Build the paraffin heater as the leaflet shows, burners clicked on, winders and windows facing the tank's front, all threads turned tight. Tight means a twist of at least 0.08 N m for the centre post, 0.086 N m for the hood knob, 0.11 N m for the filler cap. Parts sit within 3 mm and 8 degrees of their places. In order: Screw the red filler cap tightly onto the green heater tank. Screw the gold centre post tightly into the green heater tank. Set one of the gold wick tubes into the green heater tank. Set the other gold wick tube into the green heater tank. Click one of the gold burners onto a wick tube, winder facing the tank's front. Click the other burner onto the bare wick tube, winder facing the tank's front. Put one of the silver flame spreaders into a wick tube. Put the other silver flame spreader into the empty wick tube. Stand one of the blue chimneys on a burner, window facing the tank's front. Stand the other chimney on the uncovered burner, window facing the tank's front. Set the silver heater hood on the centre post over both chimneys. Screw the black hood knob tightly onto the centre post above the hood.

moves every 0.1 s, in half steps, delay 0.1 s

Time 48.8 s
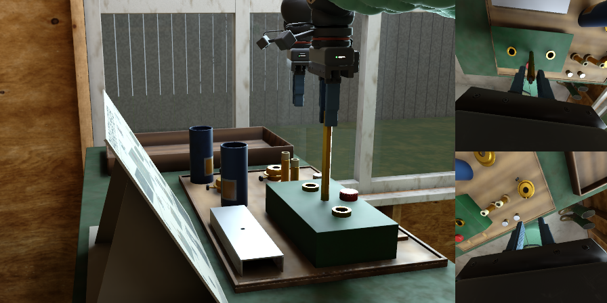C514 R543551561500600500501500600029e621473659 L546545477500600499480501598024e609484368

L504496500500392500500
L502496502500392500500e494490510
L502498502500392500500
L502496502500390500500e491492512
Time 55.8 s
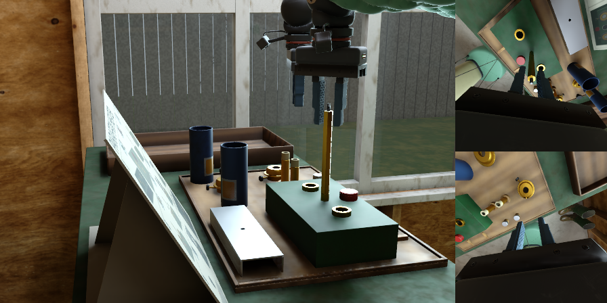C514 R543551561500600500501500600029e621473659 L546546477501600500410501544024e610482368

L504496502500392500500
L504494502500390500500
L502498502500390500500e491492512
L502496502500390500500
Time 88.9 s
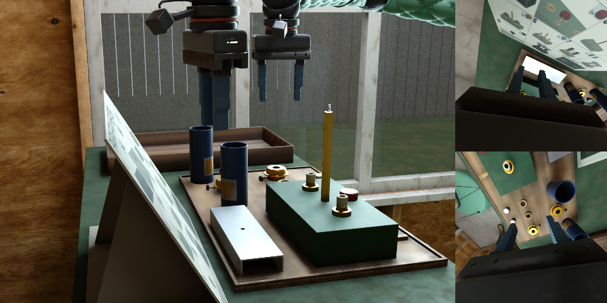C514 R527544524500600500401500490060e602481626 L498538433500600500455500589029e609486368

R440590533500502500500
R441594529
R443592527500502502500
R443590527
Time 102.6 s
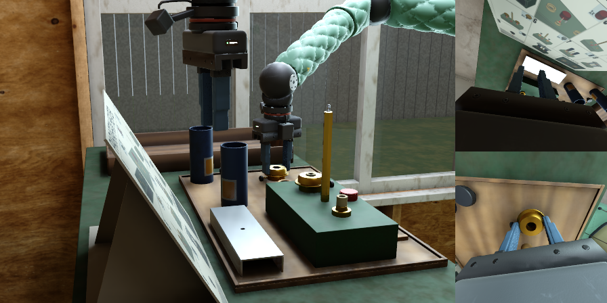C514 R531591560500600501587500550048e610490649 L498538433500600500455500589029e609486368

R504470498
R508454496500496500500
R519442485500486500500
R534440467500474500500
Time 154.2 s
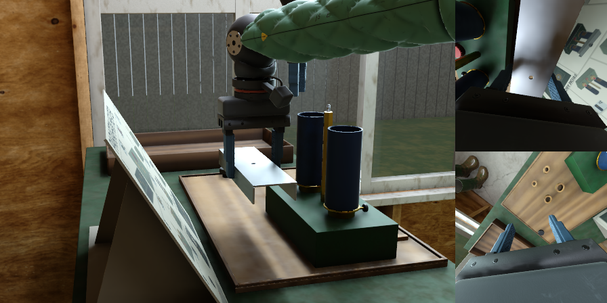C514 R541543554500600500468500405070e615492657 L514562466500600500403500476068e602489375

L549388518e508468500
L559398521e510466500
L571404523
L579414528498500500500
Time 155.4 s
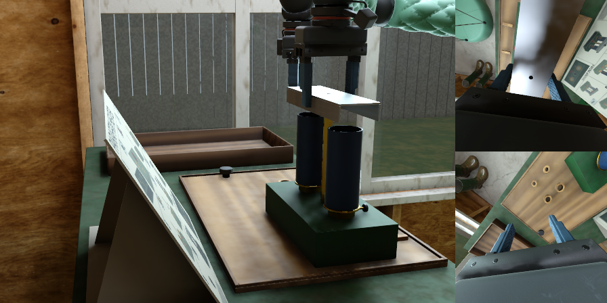C514 R541543554500600500468500405070e615492657 L545538477500600500403500476068e611479368

L504502502
hold
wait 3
L504496502
L504498502502500502500
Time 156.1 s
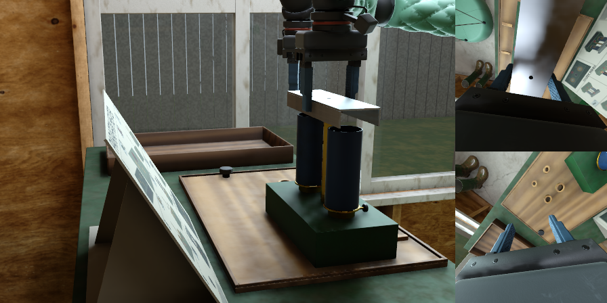C514 R541543554500600500468500405070e615492657 L546539477500600500403500476068e611480368

L502502502
L502504502
L502506502
L504508502
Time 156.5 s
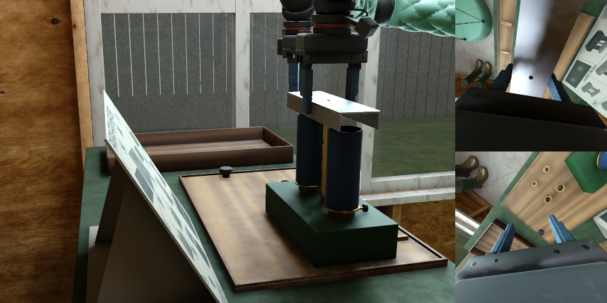C514 R541543554500600500468500405070e615492657 L546540477499600500403499476068e611480368

L504508502
L502506502
L502504502
L502504502
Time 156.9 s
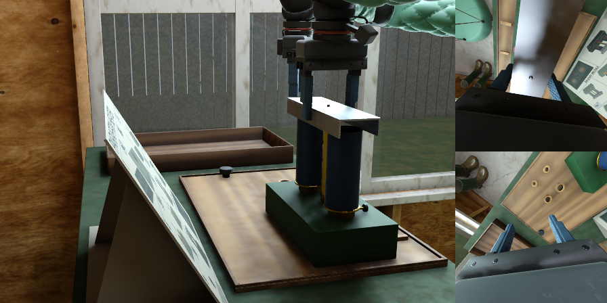C514 R541543554500600500468500405070e615492657 L546543477499600500403499476068e611481368

L502502502
hold
hold
L504498500500500500515
hold
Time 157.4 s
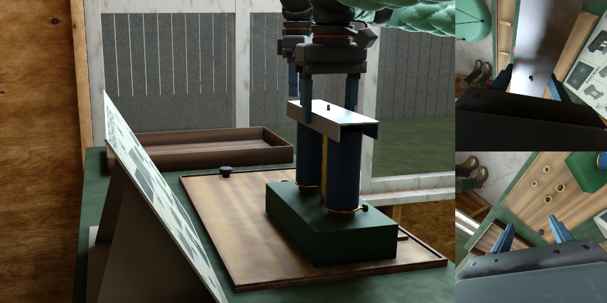C514 R541543554500600500468500405070e615492657 L546544477499600500403499476068e610482368

hold
L502498502
R502498502500500500478 L502496502
R498502502 L502492502
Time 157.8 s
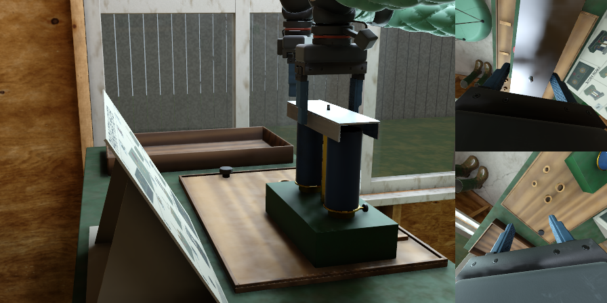C514 R541543554500600500468500405070e615492657 L546545477499600501403499476083e610482368

R492508504500498500500 L502484502
R476526509500494500500 L502468500
R455546514500490500500 L500452498e498482508
R437564517500488500500 L489446487
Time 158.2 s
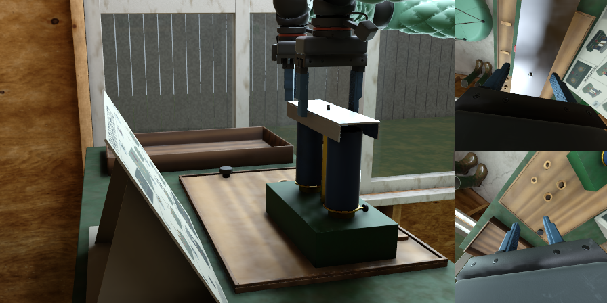C514 R537548555501600500471500404048e614494656 L545540477499600501403499476083e611481368

R425574519500486502500 L475450473
R419582520500486502500 L454468452
R417586520500484502500 L437484433e500506498
R417584522500484502500 L423498422498500500500
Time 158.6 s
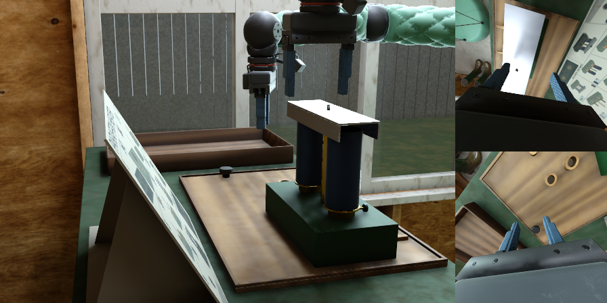C514 R520565559501600500482500402048e609503651 L537532469500600501403500476083e613479366

R423580523500484502500 L418502420
R435566519500488502500 L415508422
R449550516500490502500 L415508422e477512517
R470530509 L415510422e475508521
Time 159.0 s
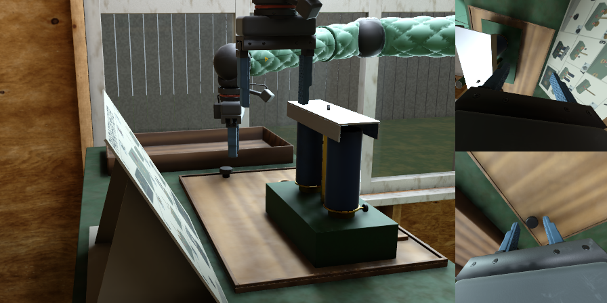C514 R504582563501600500492500400048e604513642 L518534451500600500403500476083e613482365

R488512505500498502500 L417508426e469510527
R498500504 L433506441e469508529
L450506454
L469504473
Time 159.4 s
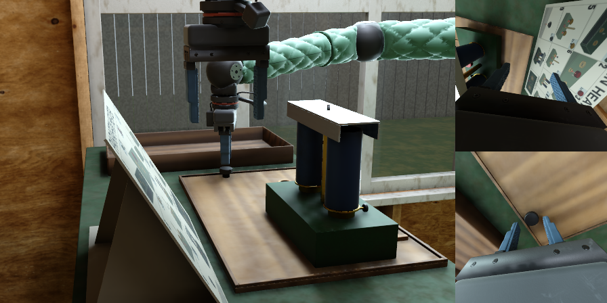C514 R500586564501600500494500400048e603516639 L501536435500600500403500476083e610483368

L485500487
hold
hold
hold
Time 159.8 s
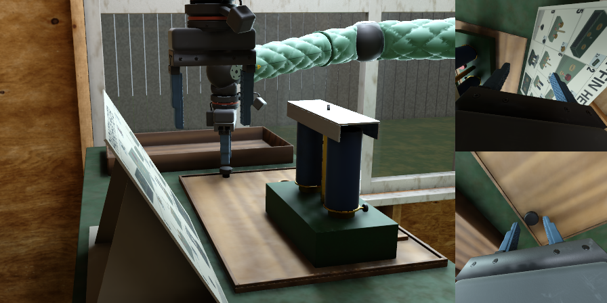C514 R500585564500600500494500400048e603516639 L498537432500600500403500476083e609484369

hold
R502502500
R502510500
R502524500
R502532500500500502500
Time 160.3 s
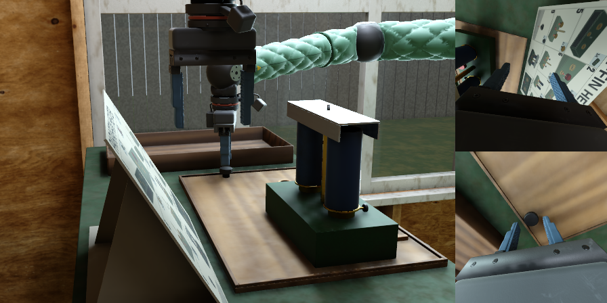C514 R500587564500600500494500400048e603516639 L498537432499600500403499476083e609484369

R502526502
R502512502
R504504502
hold
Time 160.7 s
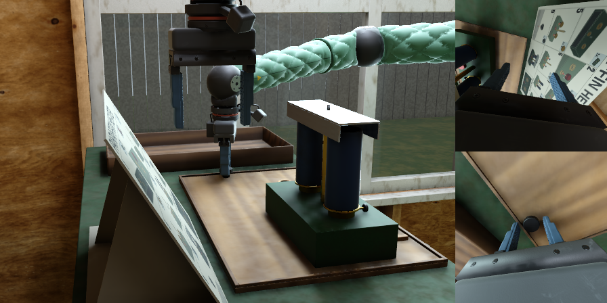C514 R500593564500600500494500400048e603519638 L498537433499600500403499476083e609484369

hold
R502496500500500500472
hold
hold
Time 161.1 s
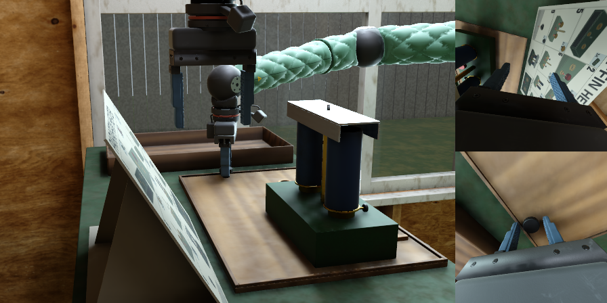C514 R500593564500600500494500400047e603520638 L498537433499600500403499476083e609484369

hold
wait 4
R502494502
R502486502
R504470500
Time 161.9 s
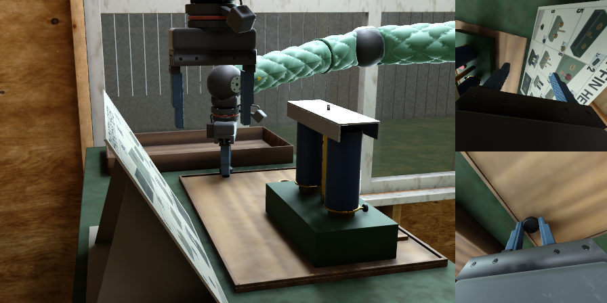C514 R500592564500600500494500400030e603519638 L498537433499600500403499476083e609484369

R506454496e493482484
R511438484
R519424469
R530420451
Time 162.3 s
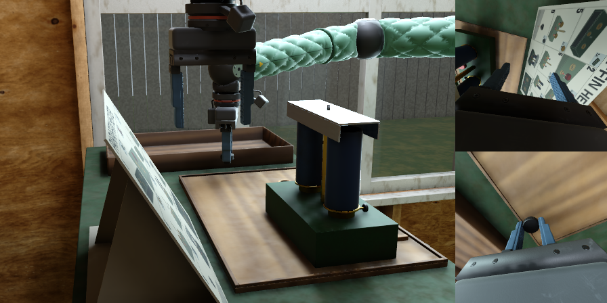C514 R502582561500600500494500400030e603514639 L498537433499600500403499476083e609483369

R537420440
R541420430
R546420424
R546420424500498500500
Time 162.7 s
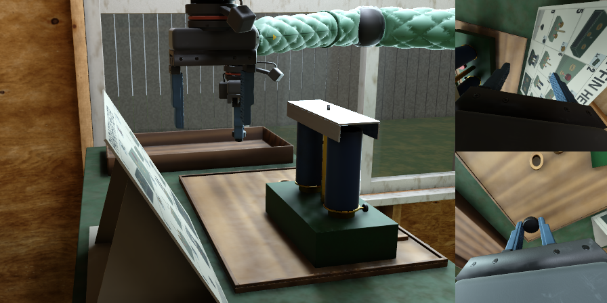C514 R509565547500600500494500400030e602505636 L498537432499600500403499476083e609483369

R543420426
R544420424
R546424424500498498500
R548426418500492498500
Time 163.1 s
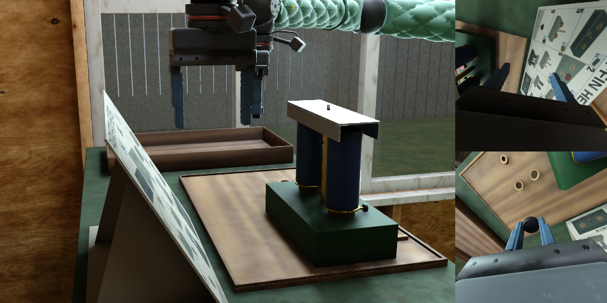C514 R518548530500600500495500400030e600497630 L498537433499600500403499476083e609483369

R550430418500488500500e487468441
R552432416498486500500e485468435
R552434414498482500500
R552444414500478500500
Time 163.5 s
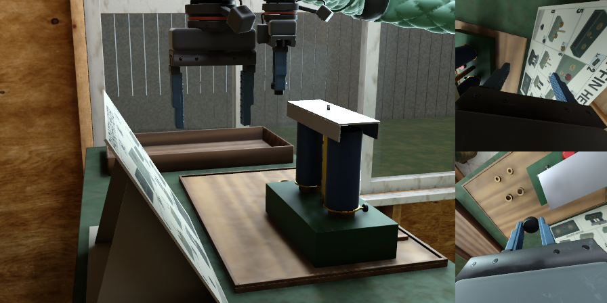C514 R529533511500600500504500400030e598487619 L498537432499600500403499476083e609483369

R552458410500474500500
R548476410500470500500
R546494410500466500500
R542510418500466500500
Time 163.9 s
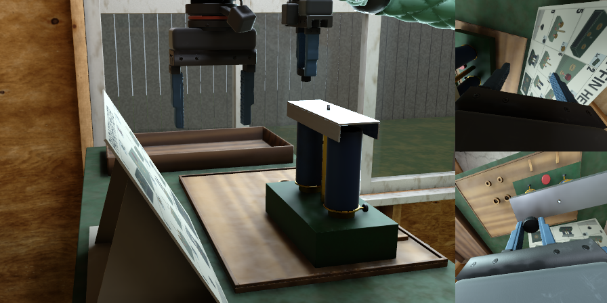C514 R539526491500600501526501403030e596483606 L498537432499600500403499476083e609483369

R535518434498470500500
R526518455498478500500
R515516477500488500500
R508510492
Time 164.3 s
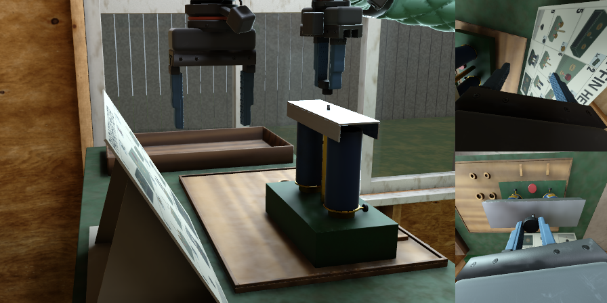C514 R545530478500600500544500410030e593485595 L498537433499600500403499476083e609483369

R504508500
R502504502498500500500
hold
hold
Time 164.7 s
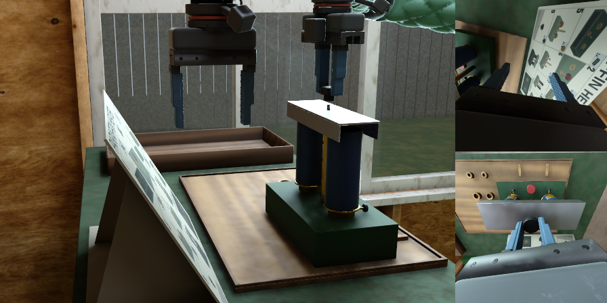C514 R546532477500600500545500411030e593487594 L498537433499600500403499476083e609483369

hold
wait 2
R504500502
R504504502
R502506502
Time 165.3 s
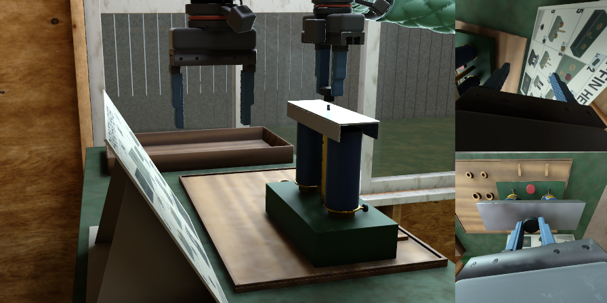C514 R546533477500600500545500411030e593487595 L498537432499600500403499476083e609483369

R502506502
R504508500
R504506500
R504504502
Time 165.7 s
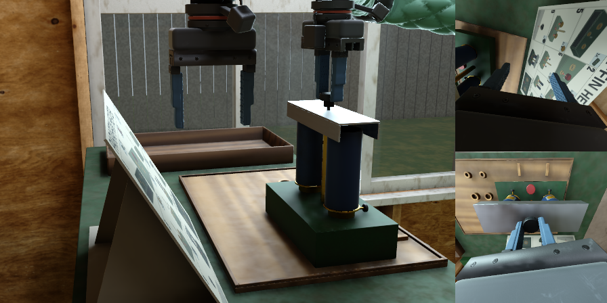C514 R546535477500600500545500411030e593488595 L498537433499600500403499476083e609483369

R504502502
hold
hold
R502502502500544500500
R502502502500586500500
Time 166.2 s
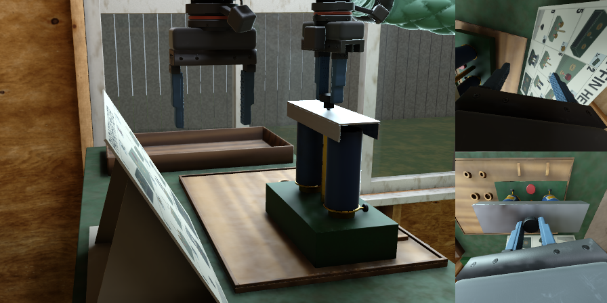C514 R546535477500600500545500411030e593488595 L498537433499600500403499476083e609483369

R504502502500604500500e501490486
R504502502500604500500
R502502502500604500500
R504502502500606500500
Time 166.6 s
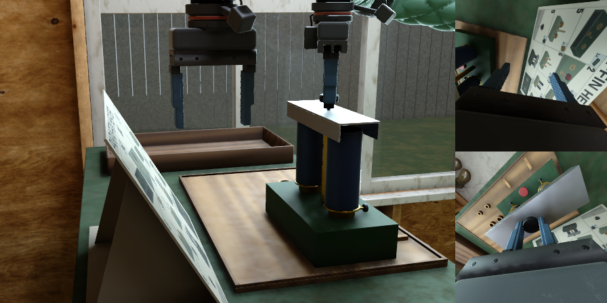C514 R546536477500600500476500403030e594485595 L498537433499600500403499476083e609483369

R504502502500606500500
R504502502500604500500
R504502502500604500500
R504502502500602500500
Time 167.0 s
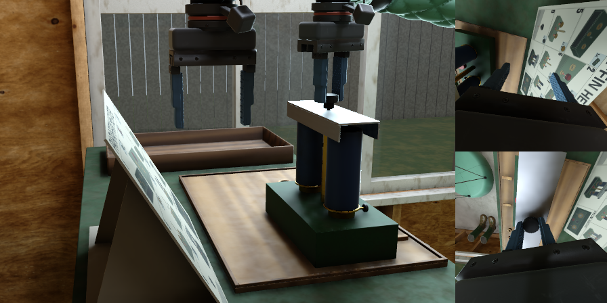C514 R546536477500600500414500449030e594481594 L498537433499600500403499476083e609483369

R504502502500606500500e501488482
R504502502500606500500
R504502502500604500500
R504502502500604500500
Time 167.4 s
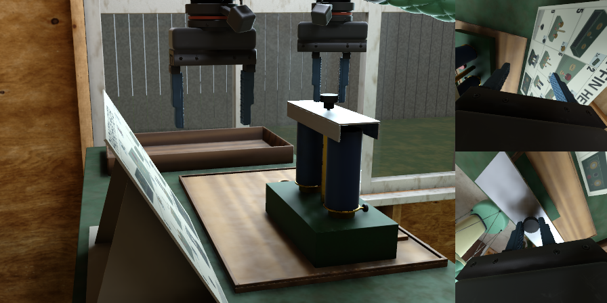C514 R546536477500600500403500525030e596476594 L498537433499600500403499476083e609483369

R504502502500604500500e503484478
R504502502500604500500
R504502502500606500500
R504502502500604500500
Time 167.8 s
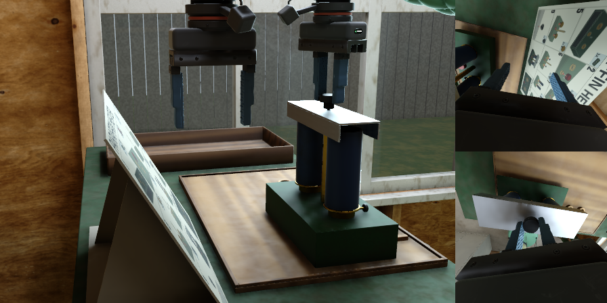C514 R546536477500600500449500586030e597470593 L498537433499600500403499476083e609483369

R504502502500606500500
R504502502500606500500e505480474
R504502502500602500500
R504502502500604500500
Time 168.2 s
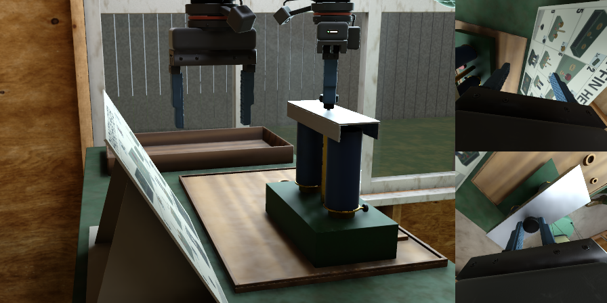C514 R546536477500600500525500597030e600463591 L498537433499600500403499476083e609483369

R504502502500606500500
R504502502500606500500
R504502502500604500500
R504502502500598500500e510476466
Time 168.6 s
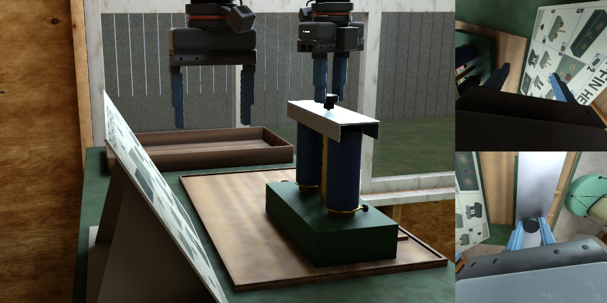C514 R546536477500600500587500550030e603455588 L498537433499600500403499476083e609483369

R504502502500584500500
R504502502500562500510
R502502502500534500509
R502502502500512500500
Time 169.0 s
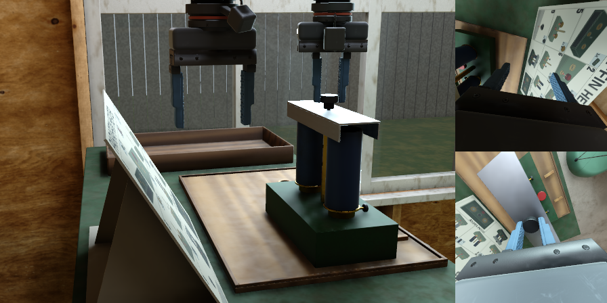C514 R546536477500600500600500490030e606447585 L498537432499600500403499476083e609483369

hold
R504496502500492500500
R506496502500454500500
R504496502500414500500
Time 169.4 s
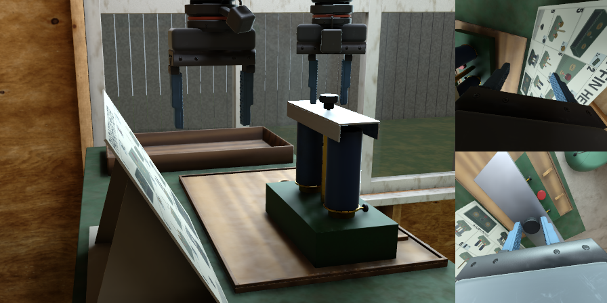C514 R545536477500600500599500487039e607447584 L498537433499600500403499476083e609483369

R502496502500396500500
R502498502500394500500
R502498502500394500500
R504498500500392500500
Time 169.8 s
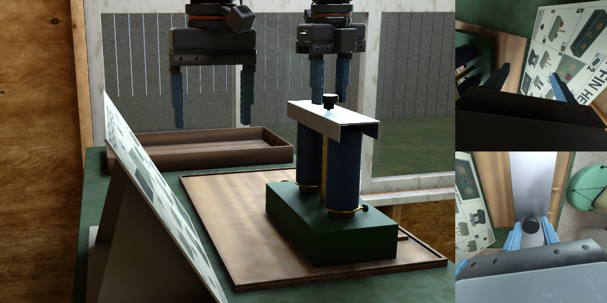C514 R546536477501600500583499556039e602456589 L498537433499600500403499476083e609483369

R504496500498392500500
R504496502498390500500
R504498502500392500500
R504498502500392500500e484542489
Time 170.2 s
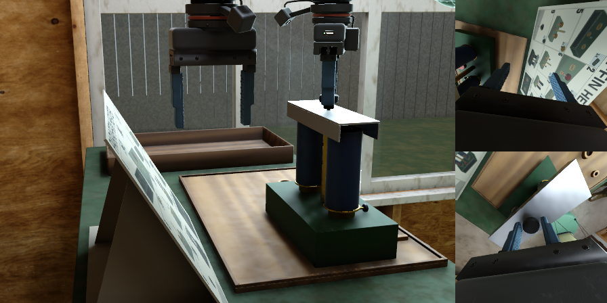C514 R546536477501600500514500599039e599465592 L498537432499600500403499476083e609483369

R502496500500392500500
R502498500500394502500
R504498502500390500500
R504496504500390500500
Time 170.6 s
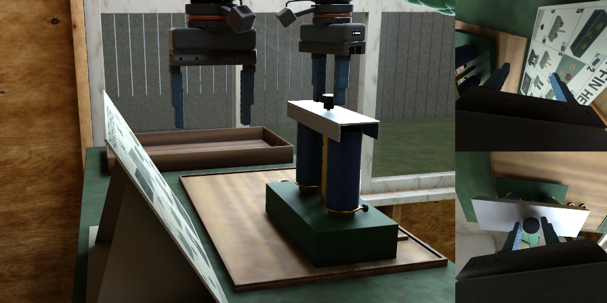C514 R546536477500600500437500578039e597471593 L498537432499600500403499476083e609483369

R502496502500392500500
R502498500500392500500
R502498502500392500500
R504496502500392500500e492530492
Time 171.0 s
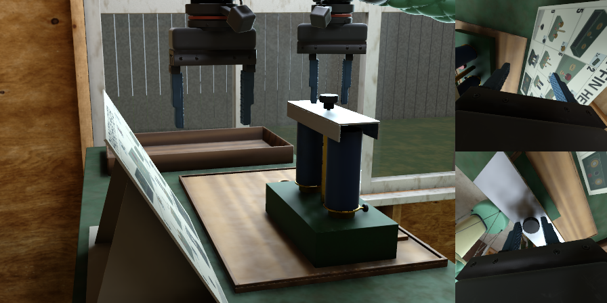C514 R546536477500600501400500506039e595478594 L498537433499600500403499476083e609483369

R504496502500392500500
R504496502500394500500
R502496502500392498500
R502498502500390500500
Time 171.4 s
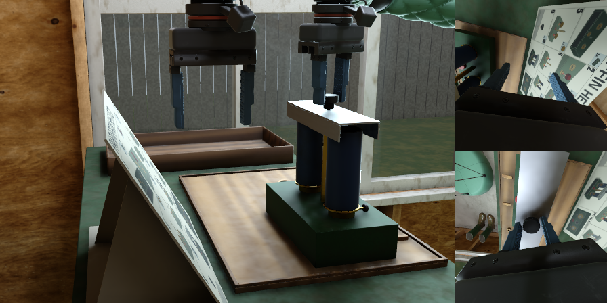C514 R546536477500600500427500431039e594482595 L498537433499600500403499476083e609483369

R502498500500392500500
R504496500500392500500
R504496502500392500500
R504496502500394500500e495522486
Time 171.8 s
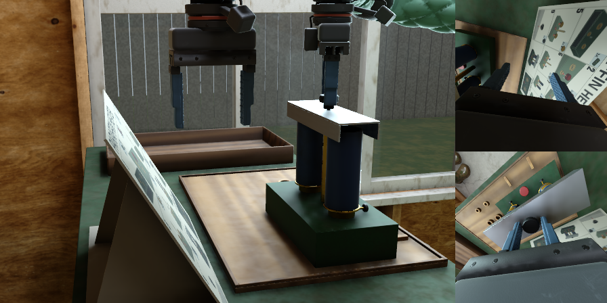C514 R546536477500600500501500400039e593487595 L498537433499600500403499476083e609483369

R502496502500412500500
R502498502500432500500
R504498502500464500500
hold
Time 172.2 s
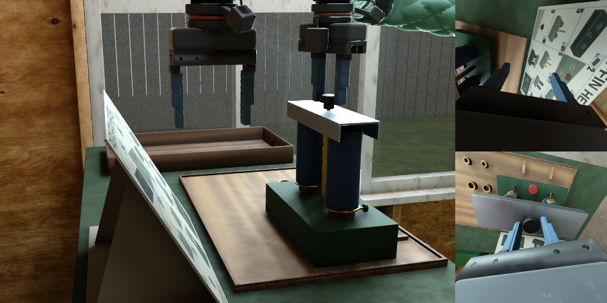C514 R546536477500600500564500423039e593490595 L498537433499600500403499476083e609483369

hold
R502496502500500500481
hold
hold
hold
